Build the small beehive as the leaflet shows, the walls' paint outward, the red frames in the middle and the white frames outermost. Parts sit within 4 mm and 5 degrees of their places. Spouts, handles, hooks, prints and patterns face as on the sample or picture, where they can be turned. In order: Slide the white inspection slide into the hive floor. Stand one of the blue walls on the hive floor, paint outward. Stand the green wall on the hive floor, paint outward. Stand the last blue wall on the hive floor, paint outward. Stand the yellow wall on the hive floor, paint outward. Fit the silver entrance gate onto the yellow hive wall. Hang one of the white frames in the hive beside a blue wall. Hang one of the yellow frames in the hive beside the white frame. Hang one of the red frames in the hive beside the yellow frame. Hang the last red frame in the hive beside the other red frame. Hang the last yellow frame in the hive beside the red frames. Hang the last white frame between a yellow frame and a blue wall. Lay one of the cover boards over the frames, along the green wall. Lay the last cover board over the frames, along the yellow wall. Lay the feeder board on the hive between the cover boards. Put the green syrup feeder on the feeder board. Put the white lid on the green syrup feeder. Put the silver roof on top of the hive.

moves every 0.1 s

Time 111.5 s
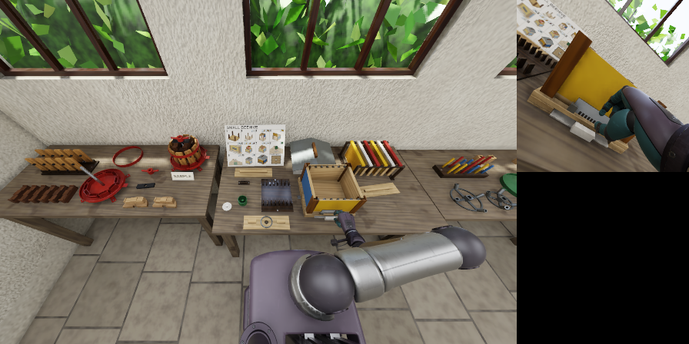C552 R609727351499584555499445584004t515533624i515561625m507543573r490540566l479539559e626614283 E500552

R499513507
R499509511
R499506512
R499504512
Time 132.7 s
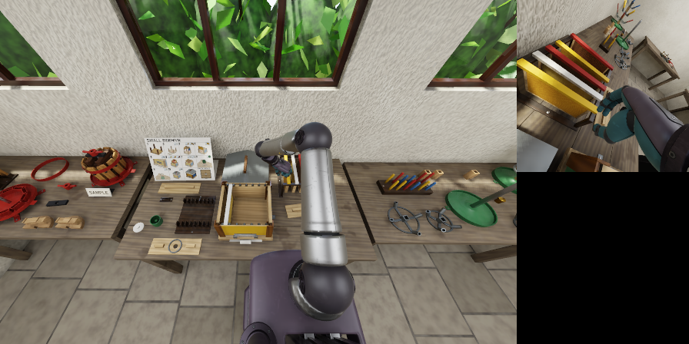C552 R538693402500600499600500498024t515528624i523566625m507566626r490541566l479539559e541580344 E500552

R568511535
R568511535
R568511535
R568512535
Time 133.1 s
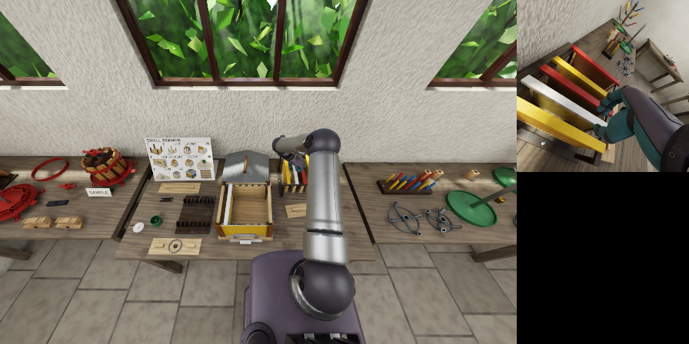C552 R559697413500600499600500499024t515528624i523566625m507566626r490541566l479539559e550586346 E500552

R567512535
R564512534501499500500
R556511529
R544509522
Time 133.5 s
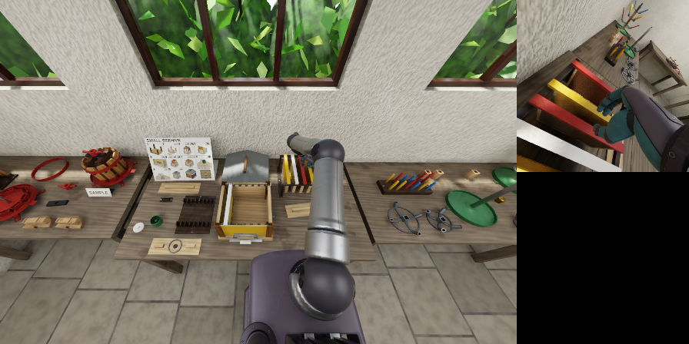C552 R578701424500600500600500500024t515528624i523566625m507566626r490541566l479539559e558598347 E500552

R528505513
hold
hold
R501499500
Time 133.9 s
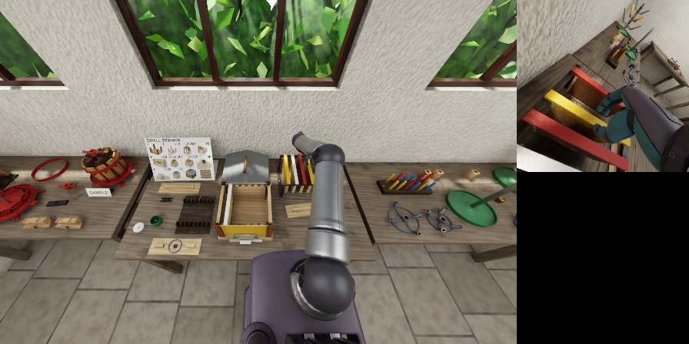C552 R584702426500600500600500500024t515528624i523566625m507566626r490541566l479539559e560603348 E500552

hold
hold
R500507498
R499515497500500499500
R500521497
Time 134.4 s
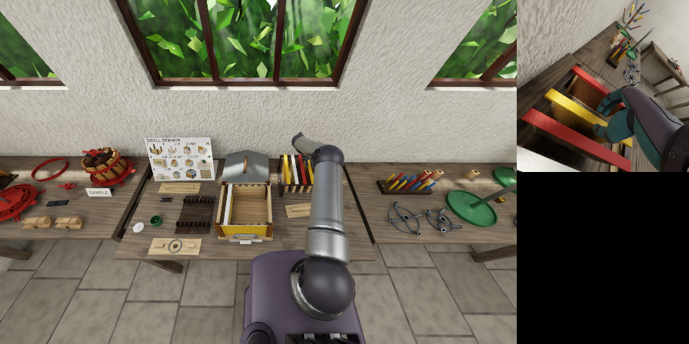C552 R584704426500600500600500500024t515528624i523566625m507566626r490541566l479539559e560605348 E500552

R499522498
R500515499
hold
hold
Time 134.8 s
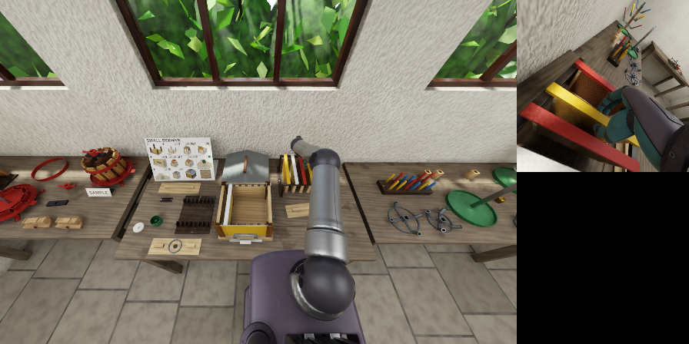C552 R583709426501600500600499500024t515528624i523566625m507566626r490541566l479539559e559609349 E500552

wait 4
R500499498
hold
hold
hold
Rt500505500i500496500m500494500
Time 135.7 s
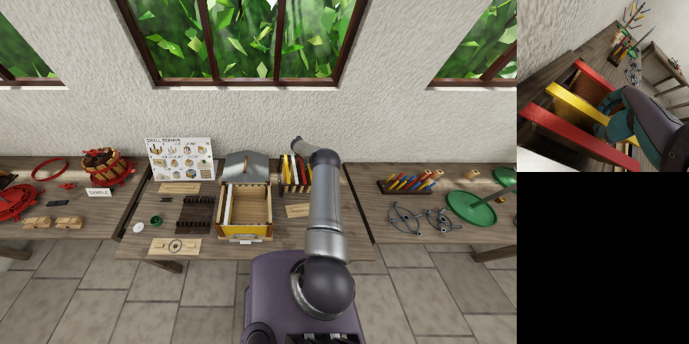C552 R583709426501600500600499500024t515528624i523566625m507566626r490541566l479539559e559609349 E500552

hold
Ri500495500m500494500
Rt500499500i500495500m500501499
R499500499i500497500
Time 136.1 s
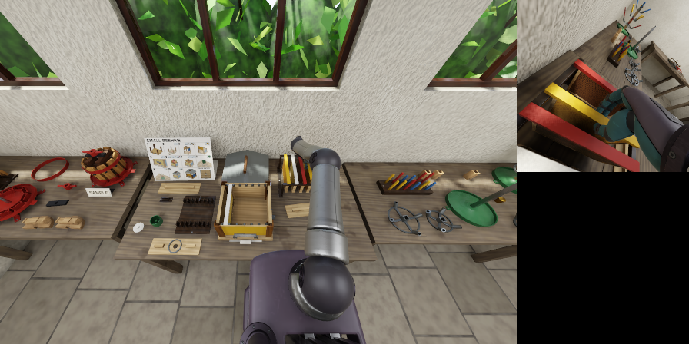C552 R583709426501600500600499500018t515529625i524562626m507563626r490541566l479539559e559609349 E500552

Rt500508498i500498499m499495498r500500499
R500497499t501516495i499496498m499491497r500500497l500500498
R500493499t502520494i499493498m499489497l501500497
R500483498i499493497r500500497
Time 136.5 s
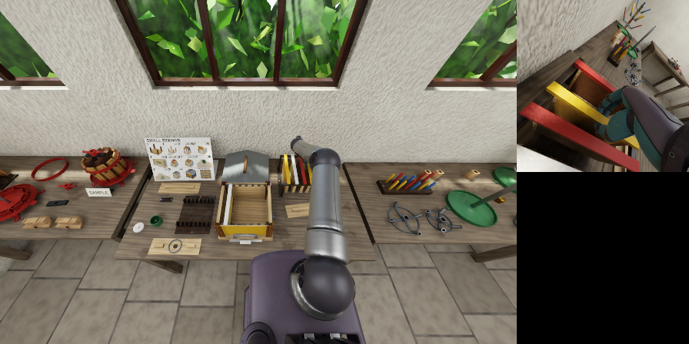C552 R583709426501600500600499500015t516532624i524562625m506561626r490541564l479539557e559609348 E500552

R500471499i499492497r500500497l501501497e500477497
R500454499t501517495r500500497e501465495
R501440499r500500497l500500498e501457493
R501430499m500491496r500500497l500500498
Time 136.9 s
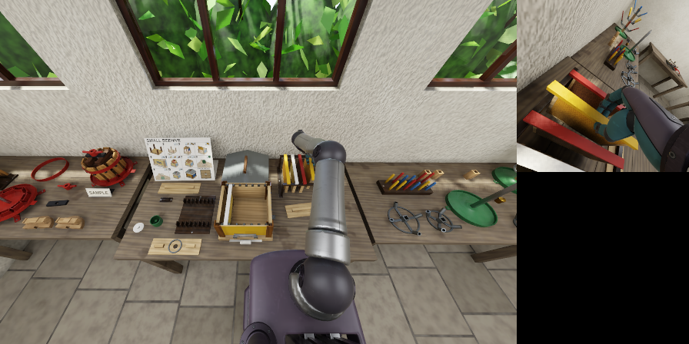C552 R583695426501600500600499500015t516531624i524562625m506561626r490540560l479540555e559600347 E500552

R500426498
R497425496r500501497l500501498
R492426494
R482432488
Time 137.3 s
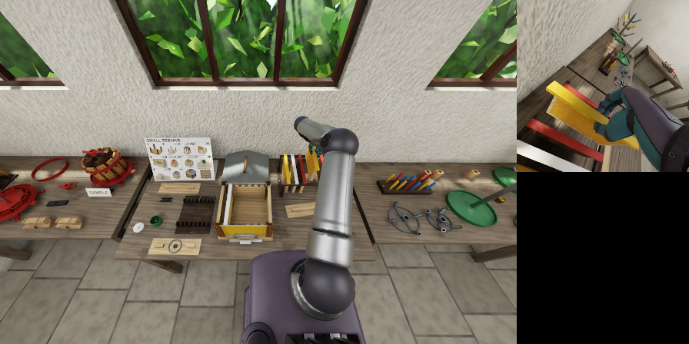C552 R582673425501600500600499500015t516531624i524562625m506561626r491541557l479540552e560584343 E500552

R472440482i499493498r499501499l500501499
R458454474
R448468468
R441482464r500501499l500501499e478466484
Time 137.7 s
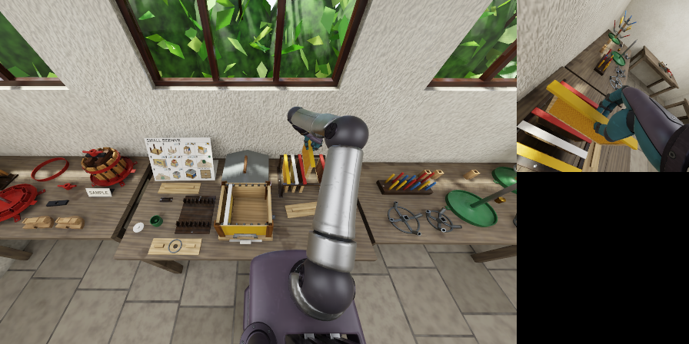C552 R569659418501600500600499500015t516531624i524562625m506561626r490542557l478541552e557570337 E500552

R437492462e476472486
R437497461e475477488
R437500461499500501500e475482489
R437501460e475485491
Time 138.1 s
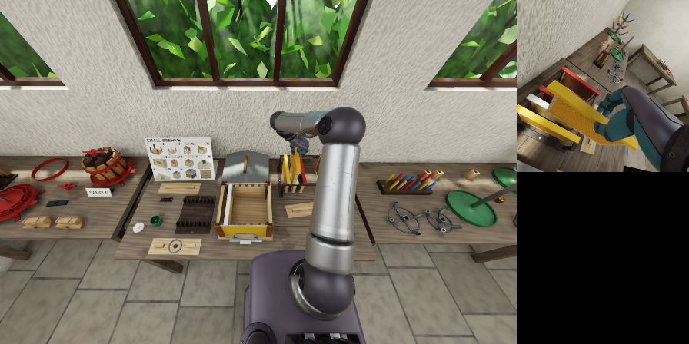C552 R550658406500600500600500500015t516531624i524562625m506561626r490543556l478542551e550561333 E500552

R437501461
R436501461
R436502461
R436501461
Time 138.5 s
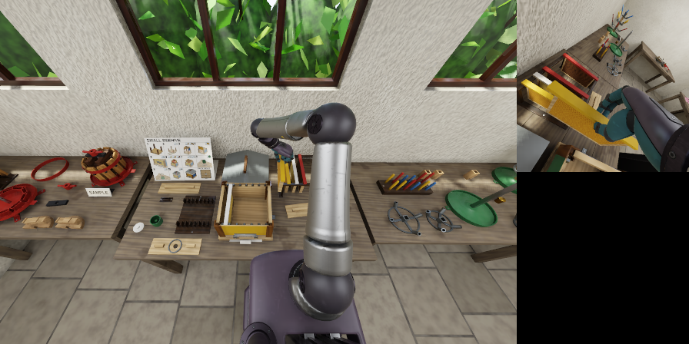C552 R530659395500600500600500500015t516531624i524562625m506561626r490543556l478542551e542558330 E500552

R437502461
R436501460t500517494m500490495
R437501461
R437501460
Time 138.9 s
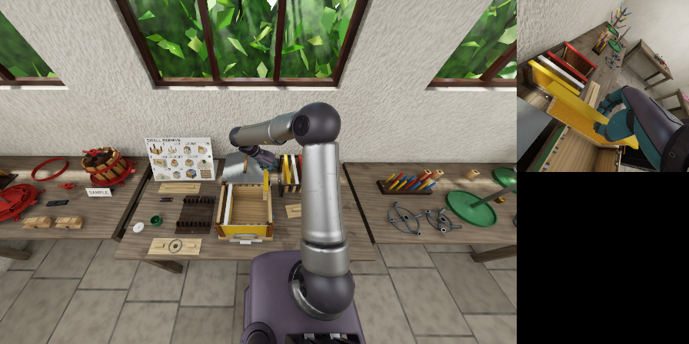C552 R510659383500600500600500500015t516531624i524562625m507561625r490543556l478542551e534556329 E500552

R437501461
R437501461
R437501461
R438501461
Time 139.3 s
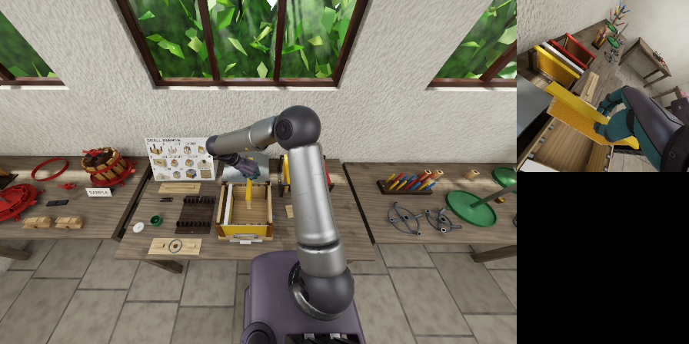C552 R490660371500600500600500500015t516531624i524562625m507561625r490543556l478542551e524558328 E500552

R440501462
R448500468
R460500474
R475499484
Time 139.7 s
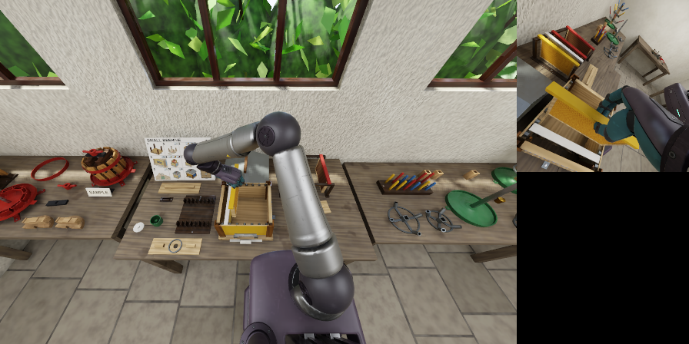C552 R474661362500600500600500500015t516531624i524562625m507561625r490543556l478542551e514561328 E500552

hold
hold
hold
R501499498
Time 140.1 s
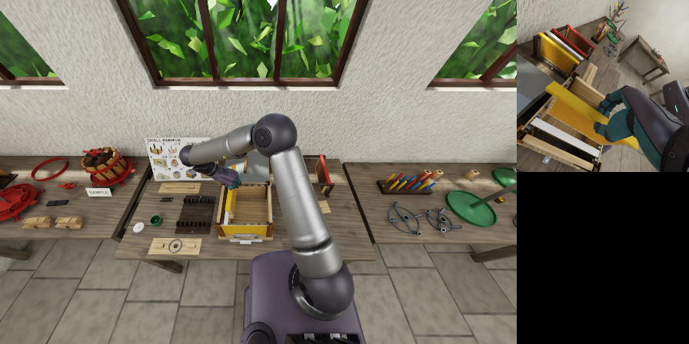C552 R472661360500600500600500500015t516531624i524562625m507561625r490543556l478542551e512562327 E500552

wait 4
R502498499
hold
hold
R503508499500498501500
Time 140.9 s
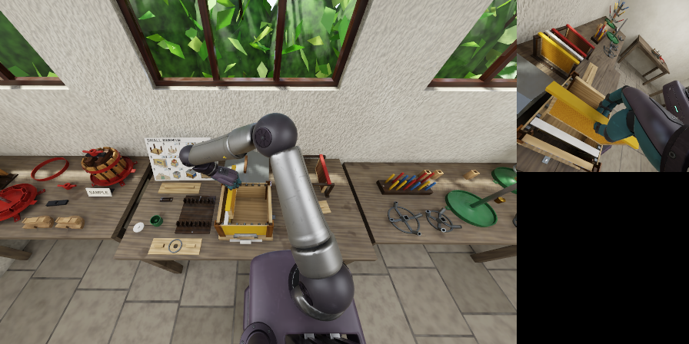C552 R472661360500600500600500500015t516531624i524562625m507561625r490543556l478542551e512562327 E500552

R503519500499497500500e495508504
R503535500499497500500e491517509
R502546500e487525512
R501555500e485531514
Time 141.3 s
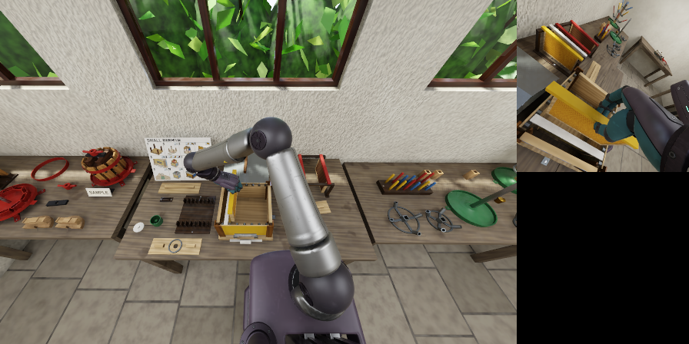C552 R472671361500600499600500503015t516531624i524562625m507561625r490543556l478542551e510566330 E500552

R502559500502500500500
R502558500
R502555500503500500500
R501547499503500501500
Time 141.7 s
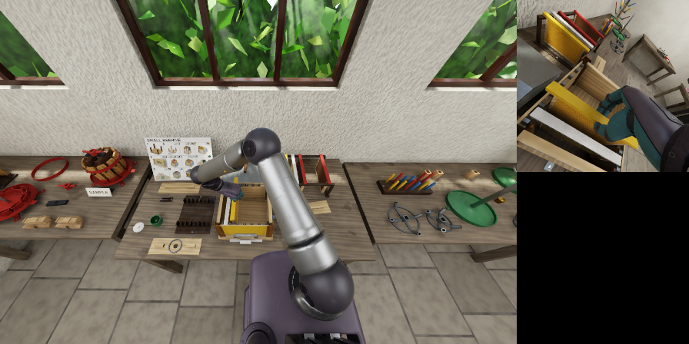C552 R473690361500600500600500503015t516531624i524562625m507561625r490543556l478542551e506576334 E500552

R501538499t500517495i499494498m498489495
R501525497
R501515495500500500500
R501508495498500500500
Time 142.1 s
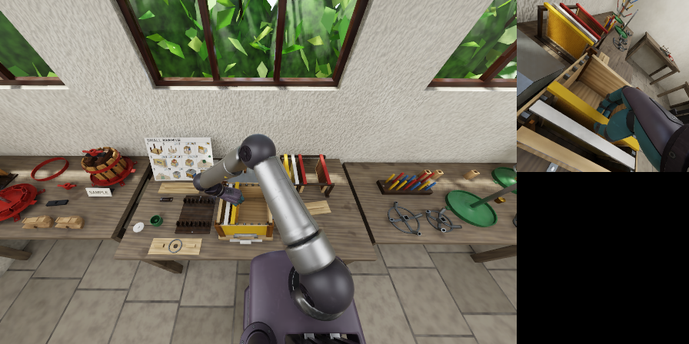C552 R473698360500600502600500503015t516531624i524562625m506561625r490543556l478542551e503583335 E500552

R501505496497500500500
R501506499
R501506501
R501505501
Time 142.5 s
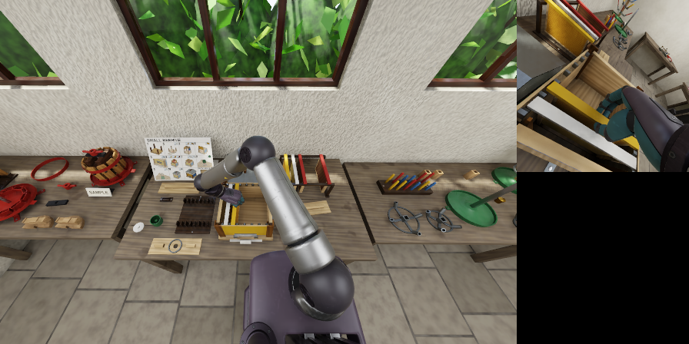C552 R473701360500600499600500503015t515531624i524562625m506561625r490543556l478542551e503585336 E500552

hold
hold
R501499499
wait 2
R501499499t500509497i500497499m500494497
Rt500499500i500499500m500499500
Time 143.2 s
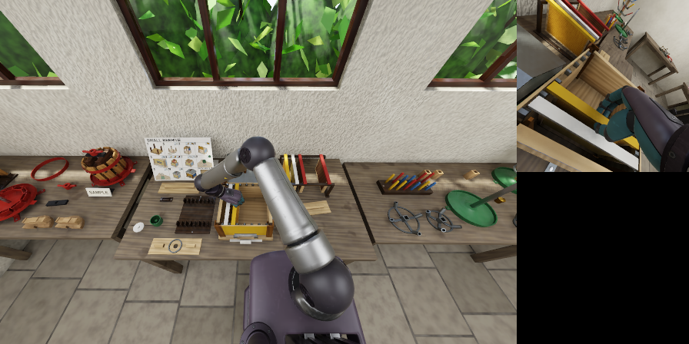C552 R473701360500600499600500503016t515530625i524562625m506561625r490543556l478542551e503586337 E500552

R502498499t500498500i500502500m500502500
R502495499t500496500i500504500m500504500
R502488499i500504500
R503479499i500502500
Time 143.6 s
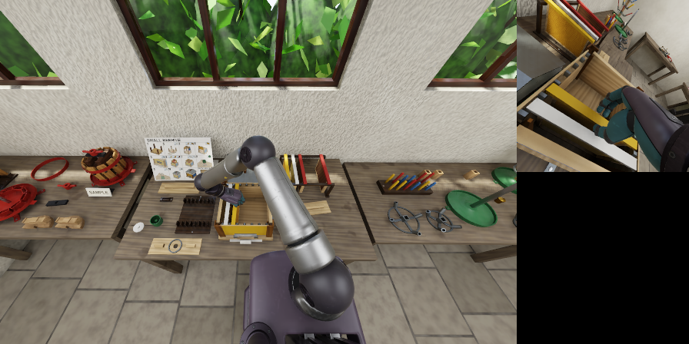C552 R473700360500600499600500503024t515527625i524565625m506564625r490543556l478542551e503585336 E500552

R509472501m500502500r500500503l500498503
R518469505t500501500r500499504l500499503
R535477510i500501500r500498507l501498506
R550487515l500499504
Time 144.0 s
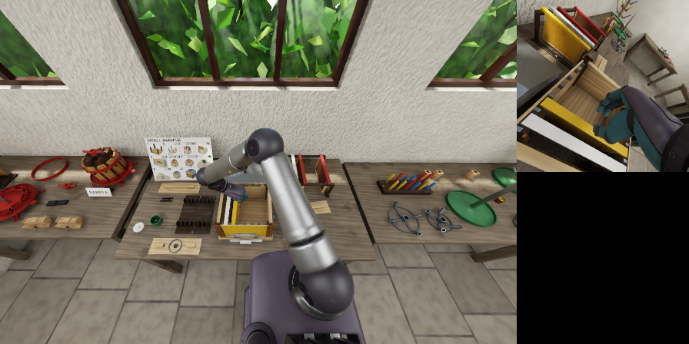C552 R479691363499600499600501503024t515527625i524566625m506566625r490541561l478540555e508578336 E500552

R563496519m501501500r500500504l500500503e535482505
R569500522r500500502l500500502e537485505
R572502524r500500502e538487505
R573502525e539490505
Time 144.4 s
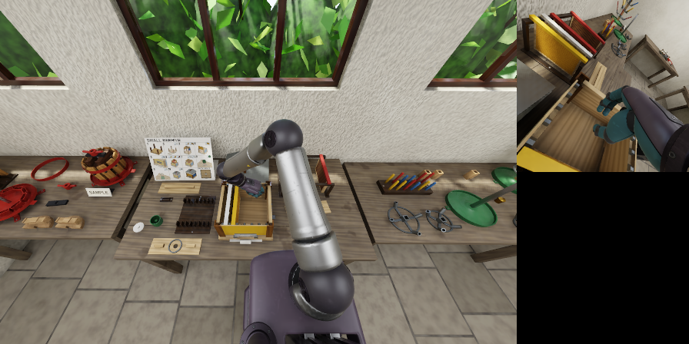C552 R502692371499600499600501503025t515527625i524566625m507567625r490541565l478540558e522572338 E500552

R573503526r500500502l501500501e539492505
R573503527
R572503528500501500500
R572503528r500499500l500499501
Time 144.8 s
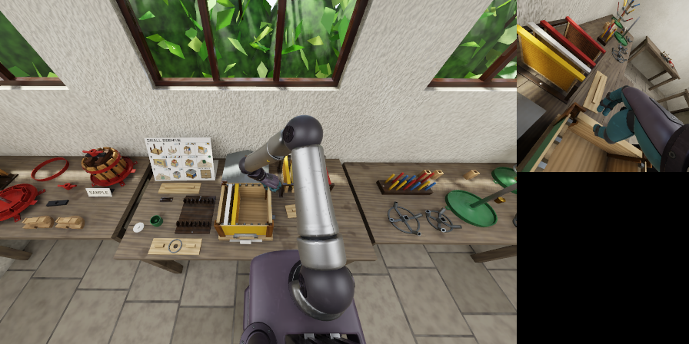C552 R521693378499600499600501503025t515527625i524566625m507567625r490541566l479540559e531571339 E500552

R572502529
R572502530
R571502532501500500500
R570503533
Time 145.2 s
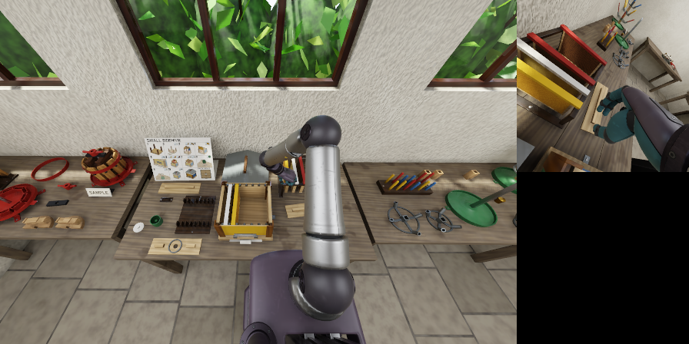C552 R543694388499600499600501502025t515527625i524566625m507567625r490540566l479539560e543572340 E500552

R570503534
R569503534
R569503535501501499500e529518504
R568502536e527521505
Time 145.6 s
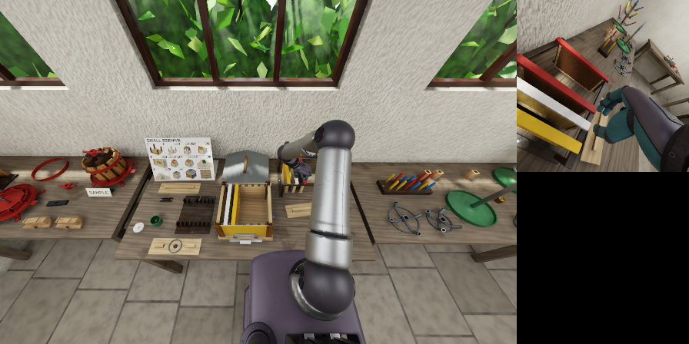C552 R564695399499600499600501502025t515527625i524566625m507567625r490540566l479539560e553576341 E500552

R567502537e527524505
R567502538e528529506
R567505538501500500500e528535507
R566508539e527542507
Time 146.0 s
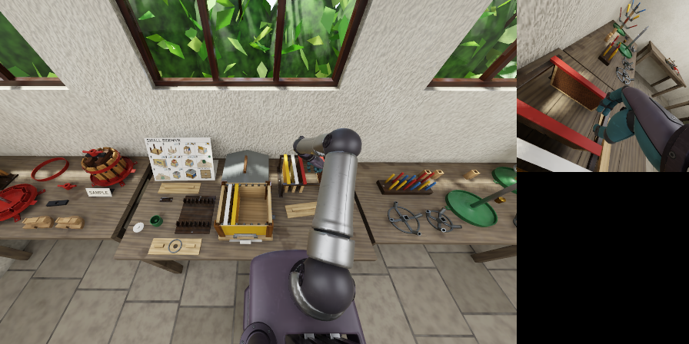C552 R585696412500600499600501501025t515527625i524566625m507567625r490540566l479539560e562584343 E500552

R564512539e523550508
R560514539
R551514534
R540511527
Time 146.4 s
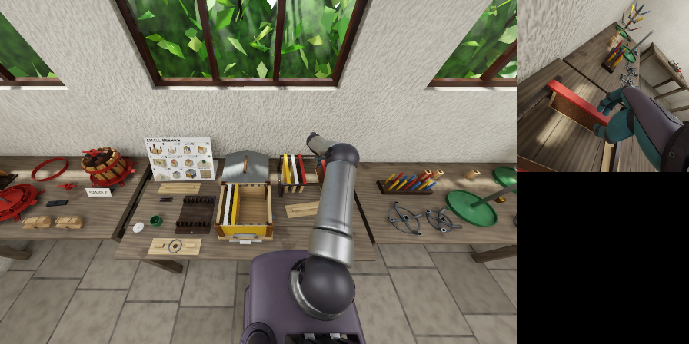C552 R603700424499600499600501501025t515527625i524566625m507567625r490540566l479539560e568600345 E500552

R525507516
hold
hold
hold
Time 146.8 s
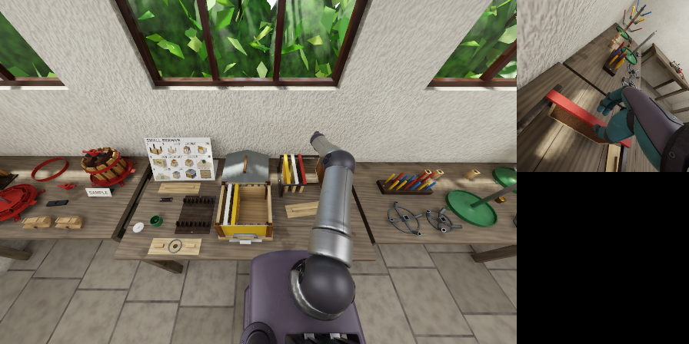C552 R608702427500600500600500501025t515527625i524566625m507567625r490540566l479539560e570608346 E500552

hold
R500499499
hold
hold
R499499499
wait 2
R499507497500501500500
R499514495500502500500
